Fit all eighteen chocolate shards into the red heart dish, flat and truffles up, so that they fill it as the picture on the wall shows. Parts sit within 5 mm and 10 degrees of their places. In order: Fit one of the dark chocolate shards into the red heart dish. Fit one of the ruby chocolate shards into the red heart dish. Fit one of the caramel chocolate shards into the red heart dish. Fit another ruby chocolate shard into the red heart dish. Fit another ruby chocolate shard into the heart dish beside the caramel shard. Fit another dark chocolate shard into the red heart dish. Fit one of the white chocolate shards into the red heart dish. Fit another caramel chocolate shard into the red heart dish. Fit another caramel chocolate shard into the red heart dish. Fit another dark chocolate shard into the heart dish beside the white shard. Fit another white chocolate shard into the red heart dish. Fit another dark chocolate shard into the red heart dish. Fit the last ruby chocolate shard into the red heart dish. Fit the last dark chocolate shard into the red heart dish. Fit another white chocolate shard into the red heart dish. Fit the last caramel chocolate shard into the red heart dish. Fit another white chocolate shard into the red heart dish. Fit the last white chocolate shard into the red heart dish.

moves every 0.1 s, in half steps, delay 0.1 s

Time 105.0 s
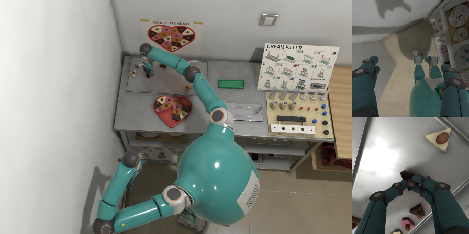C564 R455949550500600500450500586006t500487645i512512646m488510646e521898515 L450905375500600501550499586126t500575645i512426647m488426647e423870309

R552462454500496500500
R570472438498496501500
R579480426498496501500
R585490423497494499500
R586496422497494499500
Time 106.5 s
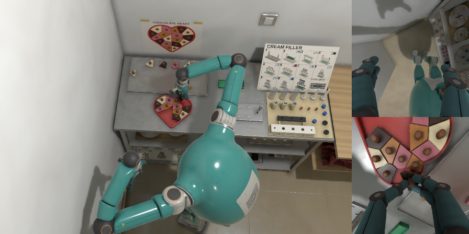C564 R506943505500600500441500581006t500487645i512512646m488509646e579873517 L450905375500600501550499586126t500575645i512426647m488426647e423870309

R500502500
hold
hold
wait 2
R499506503498502501500
R499514504498506501500
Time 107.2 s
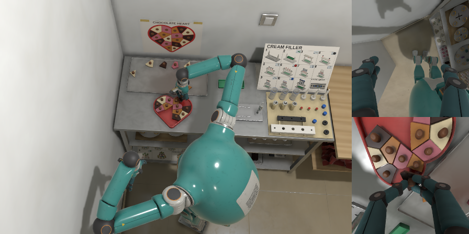C564 R506943505500600499442501581006t500487645i512512646m488509646e579873517 L450904375500600501550499586126t500575645i512426647m488426647e423870309

R501522504
R501524502
R500522500
R500518500
R499514498
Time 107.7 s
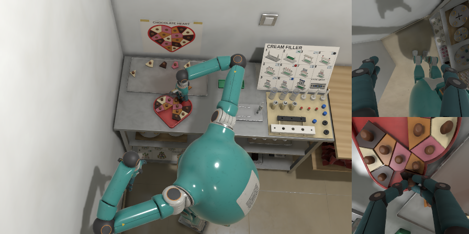C564 R506949505500600499443501582006t500487645i512512646m488509646e579875517 L450904375500600501550499586126t500575645i512426647m488426647e423870309

R498512501
R498508501500498500500
R500506500
hold
hold
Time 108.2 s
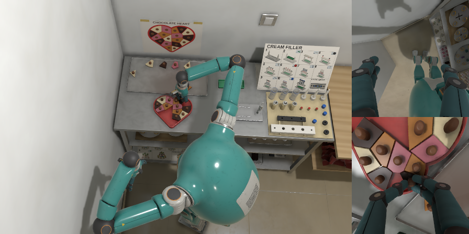C564 R506951505500600499443501582006t500487645i512512646m488509646e578877518 L450904375500600501550499586126t500575645i512426647m488426647e423870309

hold
R498500501t500505498i500496499m500497499
R498502501t500499500i500499500m500499500
Rt500498500i500502500m500502500
R500500500t500497500i500503500m500503500
R500494500t500497500i500504500m500504500
R500486500t500493500i500508500m500510500
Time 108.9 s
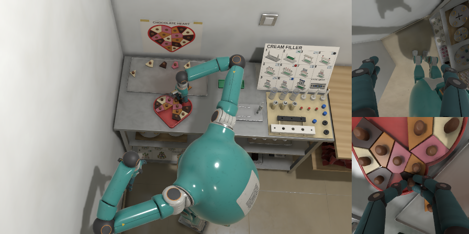C564 R506952505500600499443501582010t500485645i512514647m488511647e578877518 L450904375500600501550499586126t500575645i512426647m488426647e423870309

R500478500i500506500
R501472504
R499470517500498500500
R494472535500496500500
R490478562500494500500
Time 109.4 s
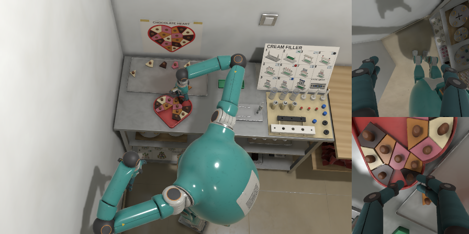C564 R506946507500600499442501582025t500478645i512521647m488521647e579874517 L450904375500600501550499586126t500575645i512426647m488426647e423870309

R486488588500490500500
R484496608502488499500
R483500619502488499500
R482502621502488499500
R482506621502486499500
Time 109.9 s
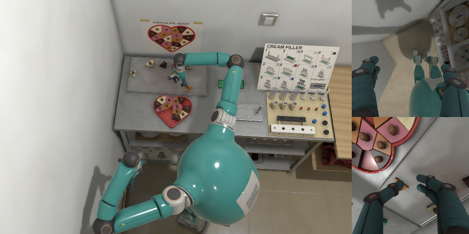C564 R502942531500600499435501576026t500478645i512521647m488521647e576879519 L450904375500600501550499586126t500575645i512426647m488426647e423870309

R484510621502486499500
R484512614502488499500
R487514597504490499500
R488514575504492499500
R494510546
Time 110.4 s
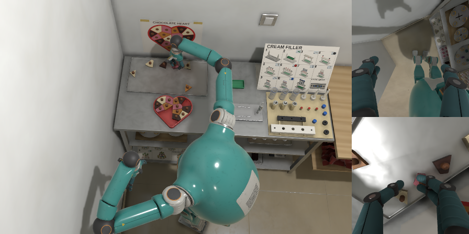C564 R497945564500600499426501567026t500478645i512521647m488521647e558893523 L450904375500600501550499586126t500575645i512426647m488426647e423870309

R497508522502498499500
R499504509
hold
hold
hold
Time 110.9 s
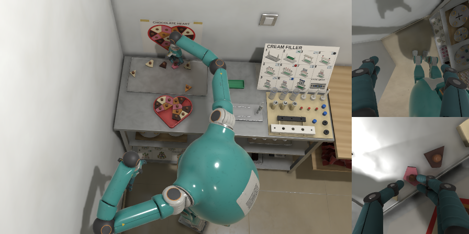C564 R496947569500600499425501566026t500478645i512521647m488521647e555894523 L450904375500600501550499586126t500575645i512426647m488426647e423870309

hold
R499512503t500505500i500495500m500495500
R497524503
R498526501t500505500i500495500m500495500
R498520501t500505500i500495500m500495500e502500499
R500514500t500505500i500495500m500495500
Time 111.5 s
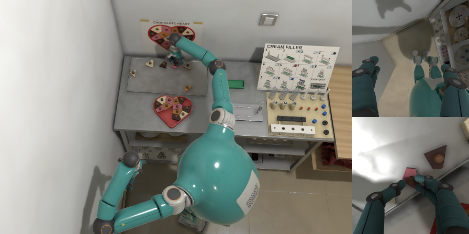C564 R496950569501600499425501566017t500483645i512516647m488517647e555895523 L450905375500600501550499586126t500575645i512426647m488426647e422870309

R500506500501500502500t500505500i500495500m500495500
Rt500500501i500495500m500495500
R500502500t500499500i500500499m500498500
Rt500505498i500497498m500498499
R500500500t500509496i500495498m500496498
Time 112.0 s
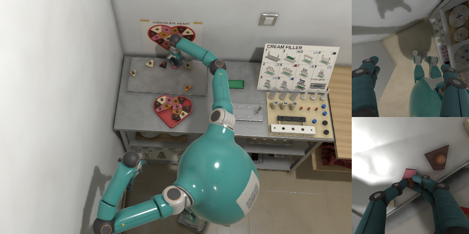C564 R496952569500600500425500566009t500485646i512512647m488511647e555895523 L450904375500600501550499586126t500575645i512426647m488426647e422870309

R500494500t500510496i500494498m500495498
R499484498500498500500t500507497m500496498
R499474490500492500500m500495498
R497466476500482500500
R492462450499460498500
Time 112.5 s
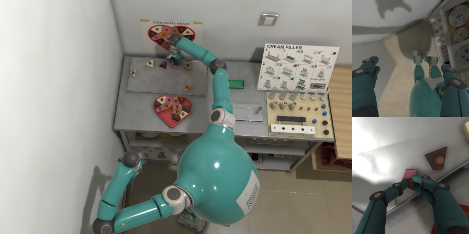C564 R496948567500600500422500563007t500488645i512512647m488511647e557893523 L450904375500600501550499586126t500575645i512426647m488426647e422870309

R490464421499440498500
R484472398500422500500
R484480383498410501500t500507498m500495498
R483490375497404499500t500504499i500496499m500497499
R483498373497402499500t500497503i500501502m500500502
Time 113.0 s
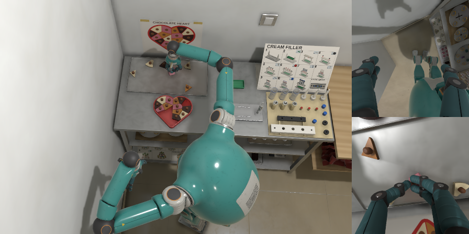C564 R493941546500600501401500510000t500494643i512507645m488507645e564888522 L450904375500600501550499586126t500575645i512426647m488426647e422870309

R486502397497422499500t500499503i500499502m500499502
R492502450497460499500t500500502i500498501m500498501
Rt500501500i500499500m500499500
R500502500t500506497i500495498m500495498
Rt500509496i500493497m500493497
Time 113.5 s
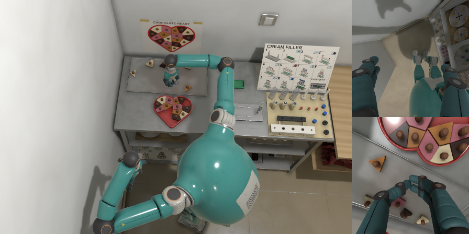C564 R490941526500600500410500457000t500493645i512505646m488506646e565888522 L450904375500600501550499586126t500575645i512426647m488426647e422870309

Rm500493497
Rt500505498i500496498m500496498
R499502504t500501499i500500499m500499499
R499504511500504500500t500492500i500508500m500508500
R501506531500510500500t500484501i500515501m500515501
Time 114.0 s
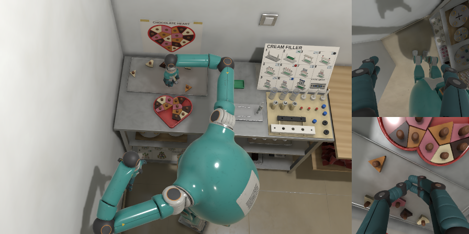C564 R490941527500600500409500458000t500494644i512506645m488505645e565888522 L450904375500600501550499586126t500575645i512426647m488426647e422870309

R502508558500518500500t500484501i500515501m500516501
R501510584500526500500t500489501i500511501
R502512598500532500500
R504512597503530501500
R501510584503526501500
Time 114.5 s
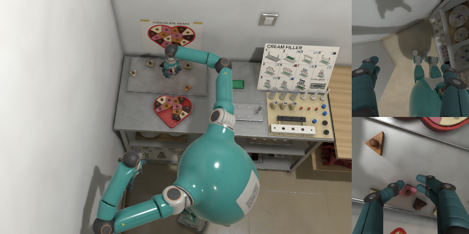C564 R491944546500600499402500478025t500478645i512521647m488521646e562891522 L450904375500600501550499586126t500575645i512426647m488426647e422870309

R500508559502518499500
R501506531502510499500
R500502513
hold
hold
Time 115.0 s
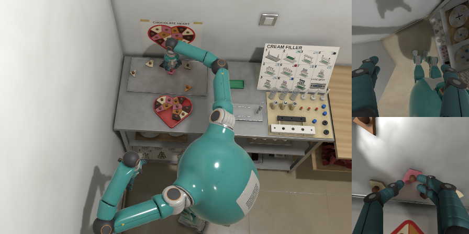C564 R491945557500600500401500490026t500478646i512521647m488521646e558893523 L450904375500600501550499586126t500575645i512426647m488426647e422870309

hold
hold
R499514503t500505500i500495500m500495500
R495528506
R497532503t500505500i500495500m500495500
R498526501t500505500i500495500m500495500
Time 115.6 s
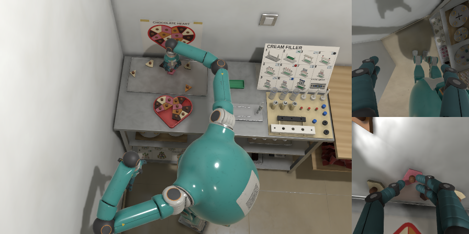C564 R490949558500600500401500490018t500482646i512517647m488517647e557895523 L450904375500600501550499586126t500575645i512426647m488426647e422870309

R500518500t500505500i500495500m500495500
Rt500505500i500495500m500495500
R500502500t500505500i500495500m500495500
Rt500502499i500498499m500499499
R500502500t500505497i500496498m500496498
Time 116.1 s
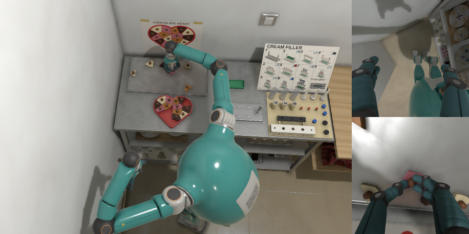C564 R490952558500600500401500489008t500487646i512512647m488512647e557896523 L450904375500600501550499586126t500575645i512426647m488426647e422870309

R500500500t500509496i500494497m500494497
R500494500t500509496i500493497m500493497
R500484500t500509496
R500474500
R499466498m500493498
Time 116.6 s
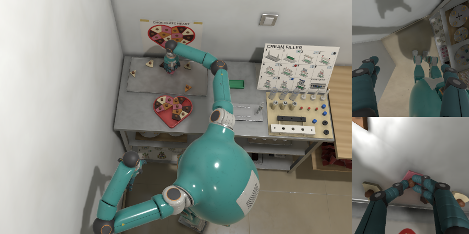C564 R490949558500600500401500489006t500488645i512511646m488512646e557895523 L450904375500600501550499586126t500575645i512426647m488426647e422870309

R498464492500492500500
R499464484500482500500
R497472465500462500500
R496480449499442498500
R495490430499424498500e516484499
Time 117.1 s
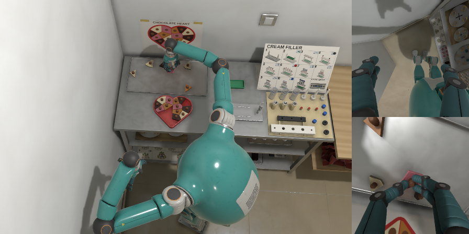C564 R490941550500600500407500463006t500488645i512511646m488512647e559892523 L450904375500600501550499586126t500575645i512426647m488426647e422870309

R492498421497412499500e518484498
R492500416497408499500e516490499
R494502416497406499500
R492498416498404501500
R492500416498406501500
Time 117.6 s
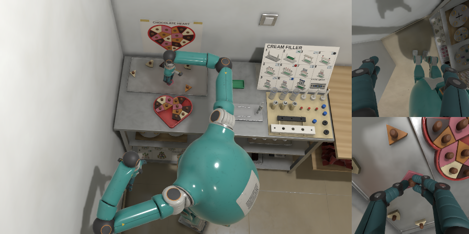C564 R488940530500600500460500408006t500488645i512511646m488512647e563889522 L450904375500600501550499586126t500575645i512426647m488426647e422870309

R492502414499406498500
R494500414499406498500
R492500416497406499500
R492500416497406499500
R492500414499404498500
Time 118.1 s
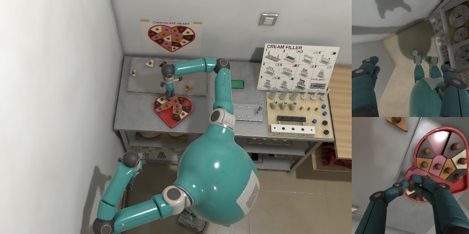C564 R486941507500600500547500412006t500488645i512511646m488512647e560892523 L450904375500600501550499586126t500575645i512426647m488426647e422870309

R494500416500404500500
R493500418498408501500
R494500422497412499500e457516497
R495504432499426498500t500508497m500492497e459514496
R494506449500442500500e468504498
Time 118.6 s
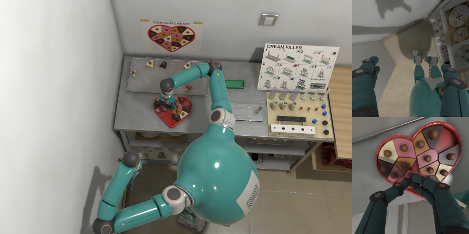C564 R485940485500600500598500479006t500488645i512511646m488512647e550897522 L450904375500600501550499586126t500575645i512426647m488426647e422870309

R497508470500464500500e480494498
R499508484498482501500e494492500
R500506494e500494500
R502506499
hold
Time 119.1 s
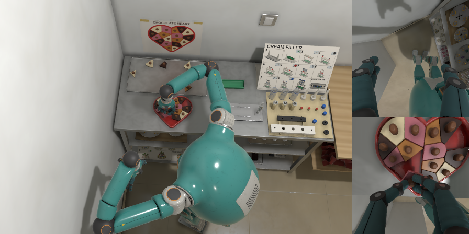C564 R484943479500600500600500502006t500488645i512511646m488512646e545897522 L450905375500600501550499586126t500575645i512426647m488426647e422870309

hold
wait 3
R498510501497498497500
R497518503494494494500
R497522503
R500522500497498499500
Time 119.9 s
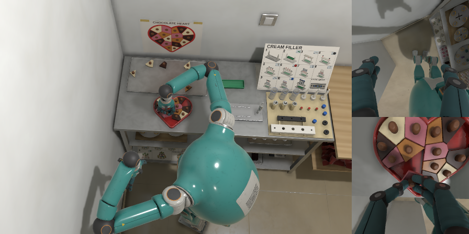C564 R484945479502600497600498504006t500488645i512511646m488512646e545898522 L450904375500600501550499586126t500575645i512426647m488426647e422870309

R500520500499498498500
R500516500
R499512498
R501510496
R503508495
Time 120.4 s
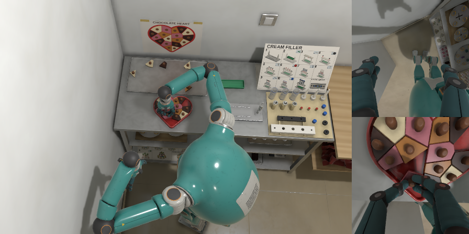C564 R484950479503600497600497506006t500488645i512511646m488512646e545901522 L450904375500600501550499586126t500575645i512426647m488426647e422870309

R503506497
R501504497
hold
R499500498
hold
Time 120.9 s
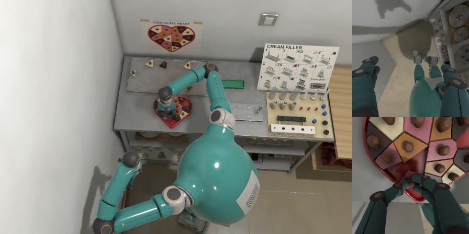C564 R484951478503600497600497506006t500488645i512511646m488512646e545901521 L450904375500600501550499586126t500575645i512426647m488426647e422870309

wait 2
R500502500t500504499i500497499m500496498
Rt500499500i500499500m500499500
Rt500499500i500502500m500502500
Rt500497500i500503500m500503500
R500496500t500497500i500504500m500504500
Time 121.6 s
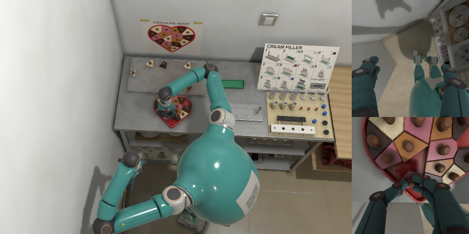C564 R484951478503600497600497506008t500487645i512512646m488513647e545901521 L450904375500600501550499586126t500575645i512426647m488426647e422870309

R500488500t500492500i500508500m500508500
R500476500
R499470504500502500500m500504500
R499470517500508500500
R497472537500516500500
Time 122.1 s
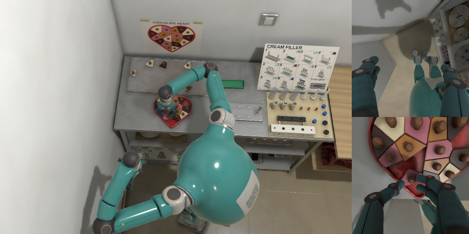C564 R484946479503600496600497504025t500479645i512521646m488521647e545898522 L450904375500600501550499586126t500575645i512426647m488426647e422870309

R496480566502528499500
R494488592502540499500
R493494609502550499500
R492498620504554501500
R491500624504556501500
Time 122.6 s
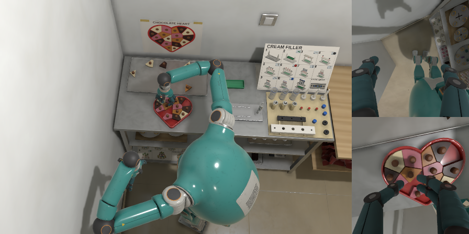C564 R483942501502600496595497470025t500478645i512521646m488521647e554893523 L450904375500600501550499586126t500575645i512426647m488426647e422870309

R492500626504556501500
R492500626504556501500
R491502624504556501500e487496500
R489504625504556501500
R489504625504554501500
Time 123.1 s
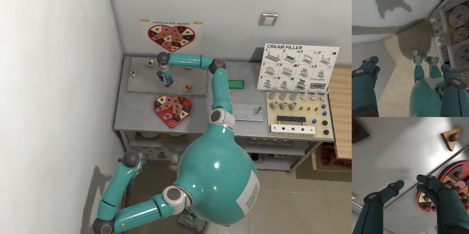C564 R480942532501600498570498429025t500478645i512521646m488521647e554892523 L450904375500600501550499586126t500575645i512426647m488426647e422870309

R490508621504552501500
R490512614504550501500
R491514597504544501500
R493512576503536501500
R494508548503522501500
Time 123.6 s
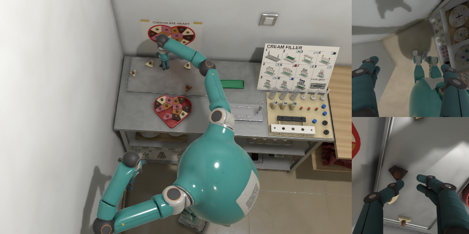C564 R478945563500600499530499405025t500478645i512521646m488521647e539894521 L450904375500600501550499586126t500575645i512426647m488426647e422870309

R495506525504510499500
R497504509
hold
hold
hold
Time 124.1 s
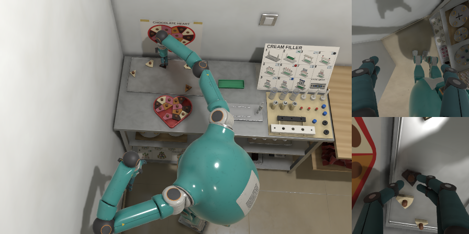C564 R477946570500600500519500402025t500478645i512521646m488521647e532894519 L450904375500600501550499586126t500575645i512426647m488426647e422870309

hold
R498512501t500505500i500495500m500495500
R496524501
R498528501t500505500m500495500
R500522500t500505500i500495500m500495500
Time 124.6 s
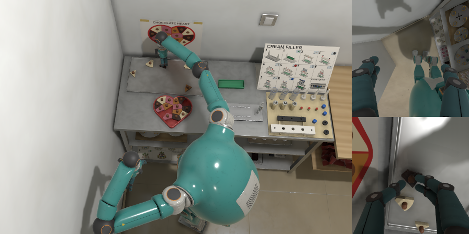C564 R477950571500600500519500402016t500483645i512517646m488516647e531896519 L450905375500600501550499586126t500575645i512426647m488426647e422870309

R500514500t500505500i500495500m500495500
R500508500t500505500i500495500m500495500
Rt500505500i500498500m500495500
Rt500501500m500499500
Rt500504498i500496499m500497499
R500500500t500508496i500493497m500494497
R500494500t500510496i500492497m500493497
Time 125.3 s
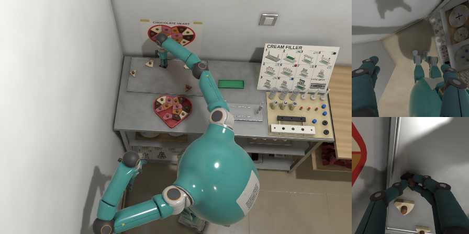C564 R477952571500600500519500402008t500487646i512513647m488511647e531897519 L450904375500600501550499586126t500575645i512426647m488426647e422870309

R499486498t500509496
R499474490500502500500t500510496i500492497m500493497
R499466477500504500500
R499462452501508502500
R501464424498512501500e561488512
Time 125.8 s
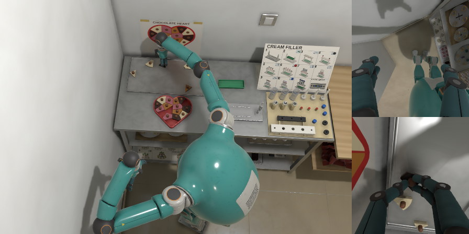C564 R477946567500600501517500401006t500488645i512512646m488511646e537895521 L450904375500600501550499586126t500575645i512426647m488426647e422870309

R500470401498514501500e562488510
R499480385498516501500e555490508
R500492376498518501500
R500498376498518501500
R500500376498518501500
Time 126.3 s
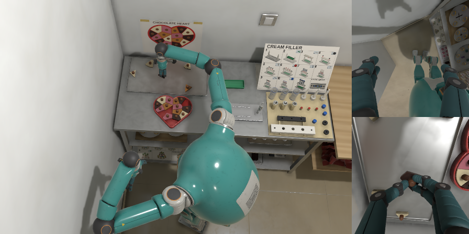C564 R477940538500600501502501400006t500488645i512512646m488511646e551893523 L450905375500600501550499586126t500575645i512426647m488426647e422870309

R498500377498518501500
R498502375497518499500
R498502375496518499500
R499500379496518501500
R499500385498518501500e465510496
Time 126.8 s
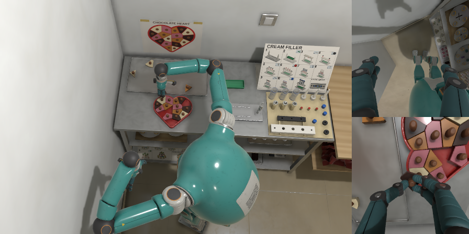C564 R477940505500600501486501401006t500488645i512512646m488511646e549896522 L450904375500600501550499586126t500575645i512426647m488426647e422870309

R500502401498514501500
R499504425498510501500
R500508454497506499500
R499508477497504499500
R499508492
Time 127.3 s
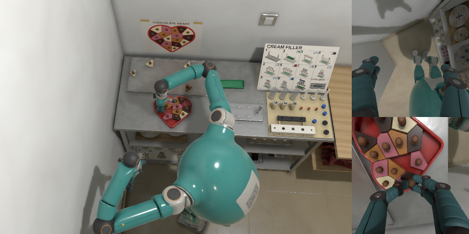C564 R478942484500600500476500403006t500488645i512512646m488511646e541898521 L450904375500600501550499586126t500575645i512426647m488426647e422870309

R499508498
R500504500
hold
hold
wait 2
R500508500500498500500
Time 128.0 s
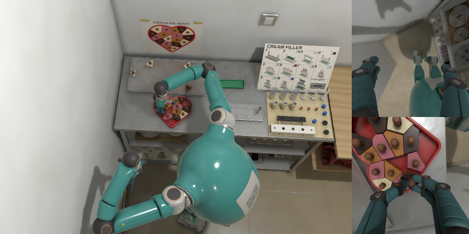C564 R477943484500600500475500403006t500488645i512512646m488511646e541899521 L450904375500600501550499586126t500575645i512426647m488426647e422870309

R501516502497498499500
R500522500
R500522500497498499500
R500520500
R500516500
